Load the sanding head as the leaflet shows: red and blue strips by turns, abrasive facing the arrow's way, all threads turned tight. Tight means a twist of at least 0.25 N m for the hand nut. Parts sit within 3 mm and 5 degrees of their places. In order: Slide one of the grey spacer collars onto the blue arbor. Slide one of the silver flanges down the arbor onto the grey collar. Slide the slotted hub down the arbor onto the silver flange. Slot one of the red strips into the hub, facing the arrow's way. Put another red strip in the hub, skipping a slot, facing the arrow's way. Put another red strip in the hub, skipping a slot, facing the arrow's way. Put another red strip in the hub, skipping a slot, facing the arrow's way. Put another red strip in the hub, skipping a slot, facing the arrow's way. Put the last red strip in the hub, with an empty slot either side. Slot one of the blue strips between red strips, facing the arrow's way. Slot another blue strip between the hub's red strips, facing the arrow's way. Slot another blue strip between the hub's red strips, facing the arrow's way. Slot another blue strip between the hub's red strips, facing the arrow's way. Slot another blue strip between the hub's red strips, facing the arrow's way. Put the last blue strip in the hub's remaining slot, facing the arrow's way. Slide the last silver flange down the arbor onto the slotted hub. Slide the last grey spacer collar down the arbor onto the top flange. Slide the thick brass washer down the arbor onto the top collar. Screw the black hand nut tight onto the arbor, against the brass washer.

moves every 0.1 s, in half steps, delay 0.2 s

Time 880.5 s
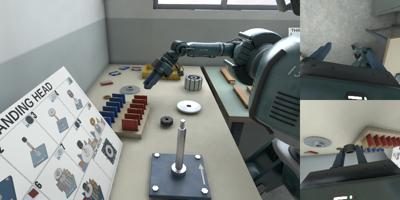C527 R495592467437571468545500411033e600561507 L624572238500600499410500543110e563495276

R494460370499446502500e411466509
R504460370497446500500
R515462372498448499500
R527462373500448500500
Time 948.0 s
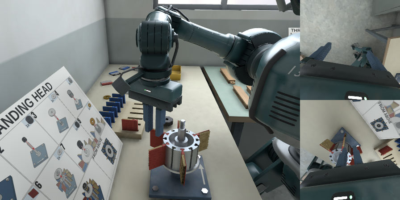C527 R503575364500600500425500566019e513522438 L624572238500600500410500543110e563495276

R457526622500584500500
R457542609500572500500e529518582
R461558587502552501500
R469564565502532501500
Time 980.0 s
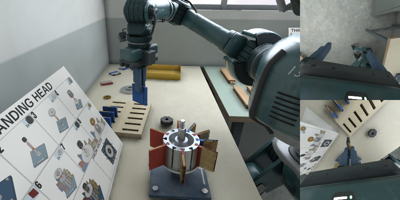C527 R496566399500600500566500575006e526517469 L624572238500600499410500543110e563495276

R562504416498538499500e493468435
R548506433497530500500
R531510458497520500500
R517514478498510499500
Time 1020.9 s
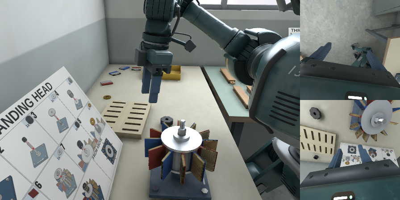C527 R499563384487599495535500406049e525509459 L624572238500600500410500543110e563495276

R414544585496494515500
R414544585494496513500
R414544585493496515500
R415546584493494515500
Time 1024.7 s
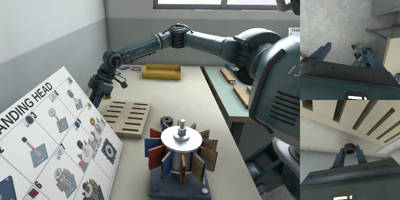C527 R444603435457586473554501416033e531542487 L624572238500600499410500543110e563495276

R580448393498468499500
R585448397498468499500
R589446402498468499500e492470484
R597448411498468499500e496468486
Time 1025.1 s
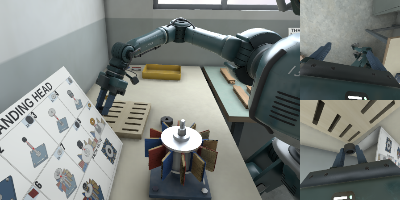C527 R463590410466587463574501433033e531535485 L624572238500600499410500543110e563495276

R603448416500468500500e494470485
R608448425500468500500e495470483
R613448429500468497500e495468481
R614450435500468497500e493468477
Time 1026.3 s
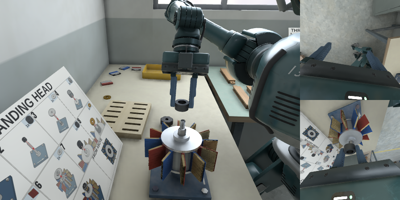C527 R523563370493586450599500487033e527517472 L624572238500600499410500543110e563495276

hold
hold
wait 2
R498502483
R495504465
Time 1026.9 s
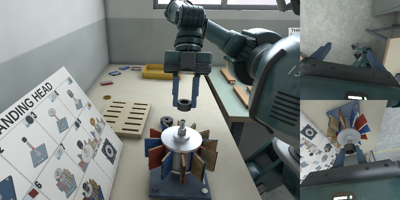C527 R523563369493586450599500487033e527517471 L624572238500600499410500543110e563495276

R492508458
R493512464e486490463
R498518480
R499524494
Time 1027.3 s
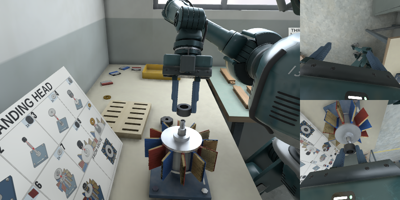C527 R521564363493587450599500487033e524516465 L624572238500600500410500543110e563495276

R500530500
R500530500
R502524501
R502516501
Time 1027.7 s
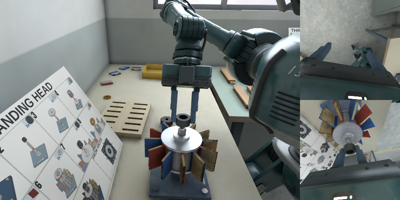C527 R521570360493586450599500487033e522517462 L624572238500600499410500543110e563495276

R499512502
R500512500
R500514500
R500512500
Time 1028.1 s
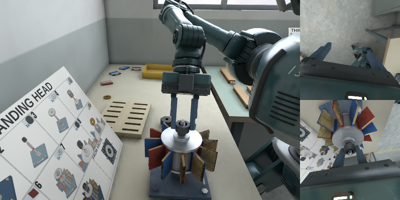C527 R521573361493586450599500487033e521518462 L624572238500600499410500543110e563495276

R500506500
hold
hold
R500502500
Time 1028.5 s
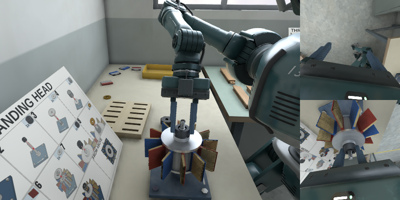C527 R521576361493586450599500487033e520519462 L624572238500600499410500543110e563495276

R500506500
R500510500
R500500500
hold
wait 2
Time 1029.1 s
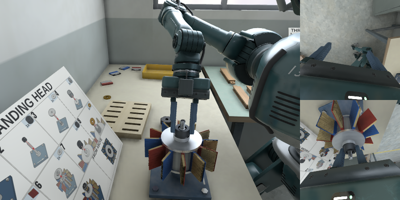C527 R521576361493586450599500487033e520519462 L624572238500600500410500543110e563495276

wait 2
R500500500501500498513
R500498503
R503488512
R503474528498500499509
R499460550500500500500
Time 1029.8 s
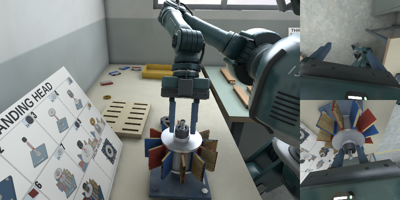C527 R521575361494587451599500487043e520519462 L624572238500600500410500543110e563495276

R492454571503500500500
R472478590508498499500
R449508605512494497500
R434528611515494497500e538538561
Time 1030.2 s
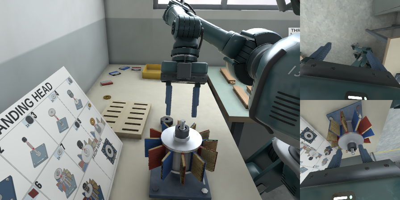C527 R521568371494587451599500487052e526520473 L624572238500600500410500543110e563495276

R430538610515496497500e537534553
R428540609516496500500e532532541
R428542609517494498500
R428542609517494498500
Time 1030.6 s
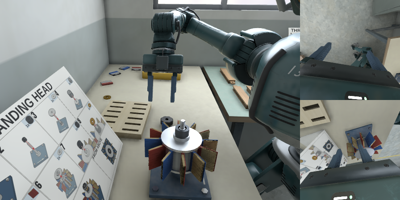C527 R508572395497591459600499490052e535528487 L624572238500600500410500543110e563495276

R427542611517494501500
R427542611517496501500
R428542609517496498500e500512503
R427540608518494499500e497502498
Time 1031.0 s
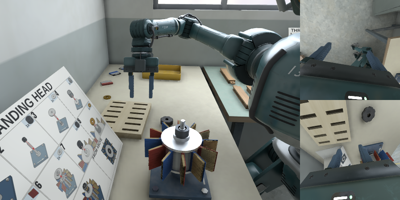C527 R492580418499595470600500495052e540535493 L624572238500600500410500543110e563495276

R425540609517494501500
R425540609517496501500
R427542611517496501500
R427540611517494501500
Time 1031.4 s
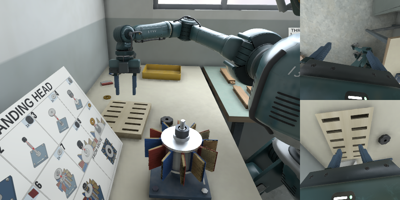C527 R474590445500598482600499499052e538537492 L624572238500600500410500543110e563495276

R428538609517494501500
R435534597517496501500
R444530583514496501500
R458522559512496502500
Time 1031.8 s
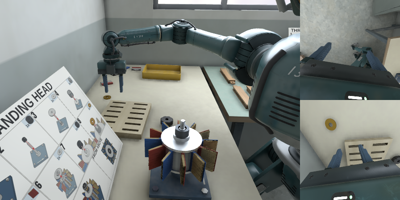C527 R461597466501600492600499502052e533540488 L624572238500600499410500543110e563495276

R473514537
R487506520
R495502506
hold
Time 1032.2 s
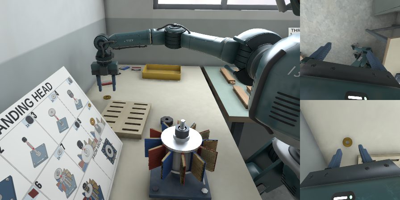C527 R452602479501600499600499504052e526542481 L624572238500600500410500543110e563495276

R498500499502500501500
R500500500
hold
hold
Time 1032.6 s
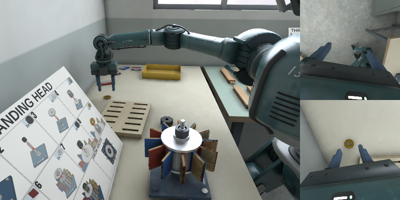C527 R451602480501600500600499504052e525543480 L624572238500600500410500543110e563495276

hold
R499514502
R498528503
R498536503
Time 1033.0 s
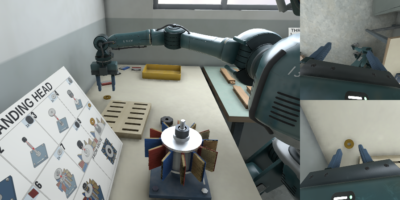C527 R451603480500600500600500504052e526543481 L624572238500600500410500543110e563495276

R498536503
R499530502
R499522502500500500469
R500512500
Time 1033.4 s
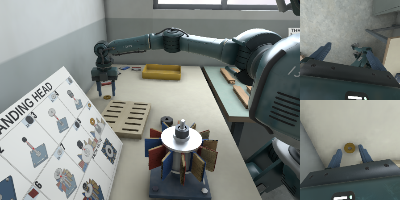C527 R451611481500600500600500504052e525547480 L624572238500600499410500543110e563495276

hold
hold
hold
hold
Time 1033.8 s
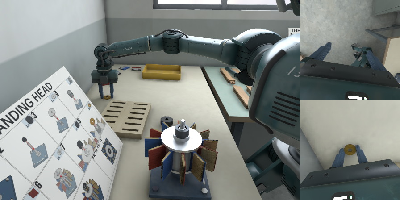C527 R450612481500600500600500504035e524547479 L624572238500600499410500543110e563495276

R502498501
R504484495e503484502
R507464488
R519440469
R533424449
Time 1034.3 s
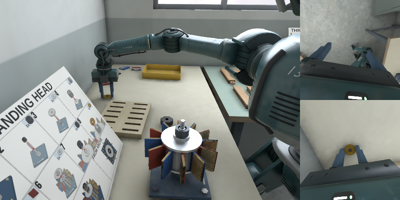C527 R451610480500600500600500504034e525546480 L624572238500600499410500543110e563495276

R541410433
R544400425
R547396422
R548398421
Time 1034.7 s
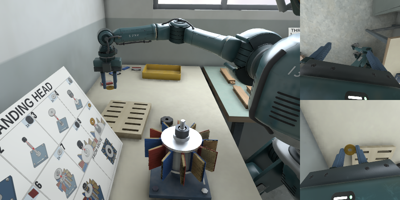C527 R458592468500600500600500504034e530538485 L624572238500600499410500543110e563495276

R553406414
R558418405e505460491
R564440397e501460486
R567464390
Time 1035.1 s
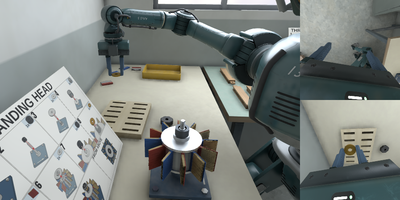C527 R471569447500600500600500504034e534527486 L624572238500600499410500543110e563495276

R571484385
R572494381
R572498381
R574500382e473470450
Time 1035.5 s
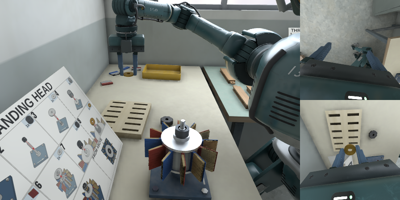C527 R485564426500600501600500504034e533523483 L624572238500600499410500543110e563495276

R575500381e473466440
R575500381e471466428
R572500381e471468418
R572500381e474468410
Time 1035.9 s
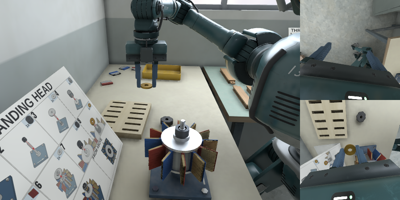C527 R501564401500600501600500504034e527517472 L624572238500600499410500543110e563495276

R566502392e480472410
R558500405
R542500431
R526500457
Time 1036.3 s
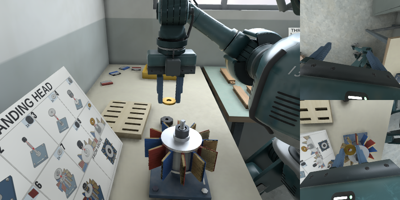C527 R516564377500600501600500504034e522510453 L624572238500600499410500543110e563495276

R512500479
R503500492
R501500498
hold
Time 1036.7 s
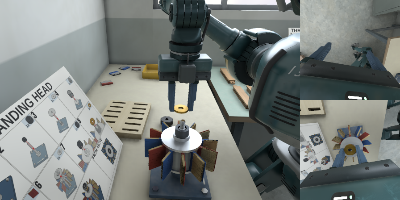C527 R521564369501600500600499504034e521507443 L624572238500600499410500543110e563495276

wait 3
R500502484
R502504468
R503508467500500503500
R502514476
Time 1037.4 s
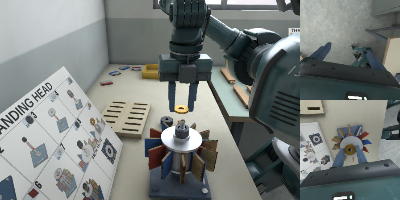C527 R521564368501600500600499504034e521508442 L624572238500600499410500543110e563495276

R500518487
R501520496
R500516500
R500512500
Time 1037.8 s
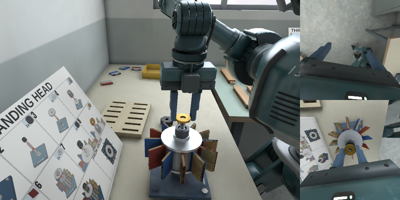C527 R521568362500600500600500504034e519509436 L624572238500600500410500543110e563495276

R500512500
R500514500
R500514500
R500512500
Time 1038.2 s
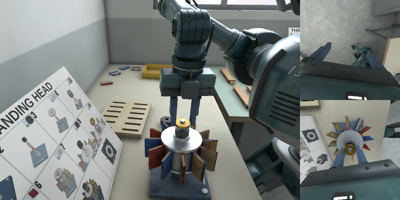C527 R521570362500600500600500504034e519509436 L624572238500600499410500543110e563495276

hold
hold
hold
R500502500500500500514
hold
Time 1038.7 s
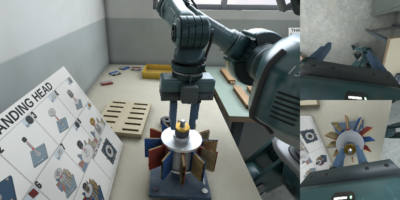C527 R521573362500600500600500504034e518510436 L624572238500600499410500543110e563495276

hold
hold
R500490500
R500474500
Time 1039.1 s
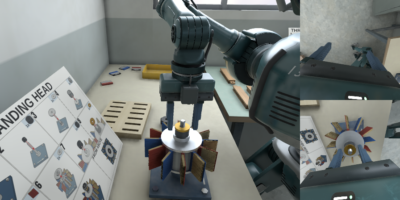C527 R521573362500600500600500504048e518510436 L624572238500600500410500543110e563495276

R498458512500494500515
R498444532500480500500e514482534
R496456563500458497500e511496563
R494490597500436497500
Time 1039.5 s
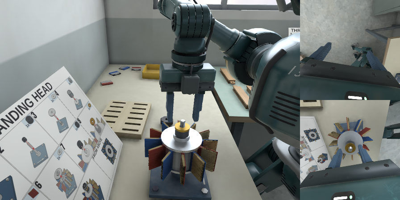C527 R521566364500600500600500508054e519509437 L624572238500600500410500543110e563495276

R493526615500424500500
R493552615500424500500
R495566609501428498500
R495572606501430498500e533566600
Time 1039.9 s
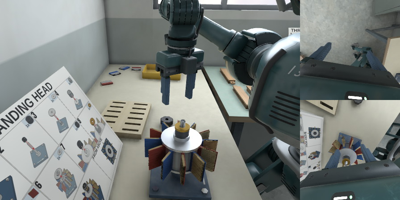C527 R520566385499600499584501554063e521513457 L624572238500600500410500543110e563495276

R495576603501432498500
R495578599501434498500
R496576589500440500500
R496568576500448500500
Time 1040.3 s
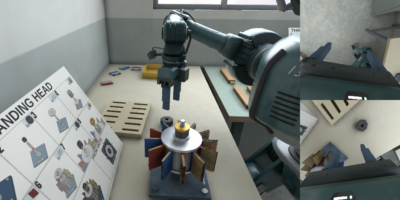C527 R518585411500600500540500592063e531533485 L624572238500600500410500543110e563495276

R498554557500460500500
R498536537500474500500
R498518522502486501500
R498508509
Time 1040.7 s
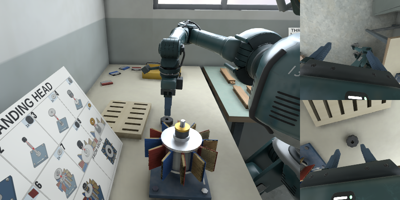C527 R517597424500600499510501599063e541542495 L624572238500600500410500543110e563495276

hold
R500500500501500498500
hold
R501498498500500500500
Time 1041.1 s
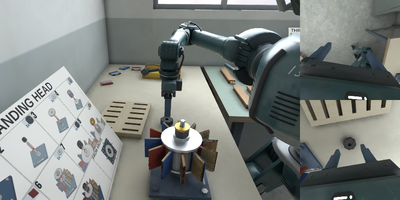C527 R517598425500600500508500600063e542542496 L624572238500600500410500543110e563495276

hold
R500500500
hold
R500508500
R498520499
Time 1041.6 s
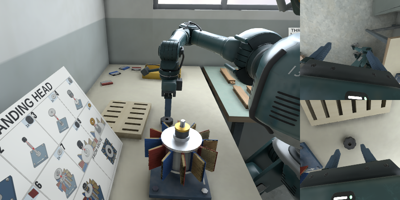C527 R517597425500600500508500600063e542542496 L624572238500600499410500543110e563495276

R498530499
R498534499e499504502
R498534499
R498526499
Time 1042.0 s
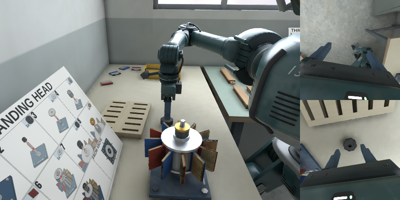C527 R517601425500600500508500600063e541543495 L624572238500600499410500543110e563495276

R500522500
R502520501
R500516500500500500468
hold
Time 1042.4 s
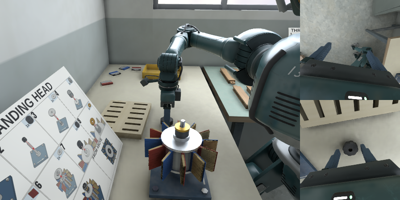C527 R517608425500600500508500600063e541545495 L624572238500600499410500543110e563495276

hold
hold
hold
hold
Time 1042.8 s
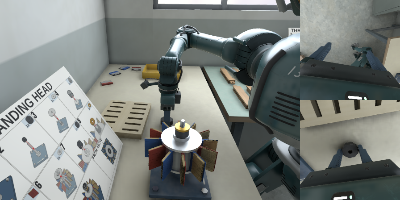C527 R517610425500600500508500600047e540545495 L624572238500600499410500543110e563495276

R500490500499498502500
R500476497
R500454487500494500500
R500432472501484498500
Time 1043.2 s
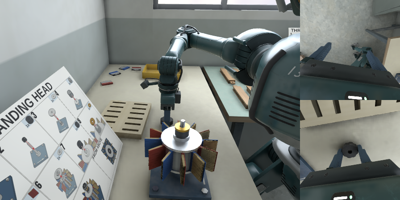C527 R517609425500600500507500600046e541545495 L624572238500600499410500543110e563495276

R500410459501478498500
R501396450500474500500e465448464
R501390444500470500500e462440452
R501388442500468500500e462440444
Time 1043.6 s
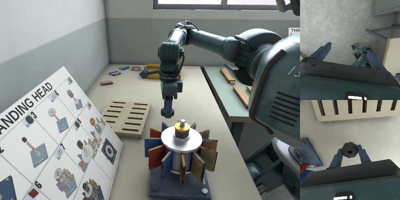C527 R517594419500600500497500600046e537540491 L624572238500600499410500543110e563495276

R501400429498464499500e460444432
R501416412498454499500e453446414
R502440394500444500500e449456398
R502468382500436500500e449472385
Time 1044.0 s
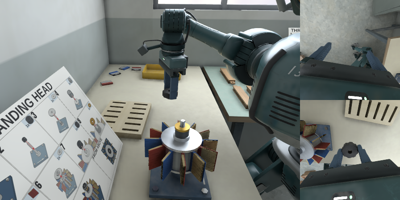C527 R517571406500600500472500596046e528527479 L624572238500600499410500543110e563495276

R502488376500432500500e454486379
R503498374498432499500e463496376
R502502382497438500500e476502386
R503502397499446502500e486504399
